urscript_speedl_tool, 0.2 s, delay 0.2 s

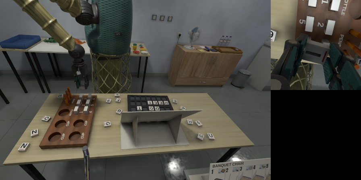R -315 508 708, -2 100 1, -100 -2 2, 41. Base. Camera 705, 5 59 80, 100 -9 0

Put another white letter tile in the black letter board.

speedl(in_tool([-0.091, -0.260, 0.055, -0.01, 0.04, 0.90]), a=5)
rq_move(184)
set_base([0.000, 0.000, 0.00])
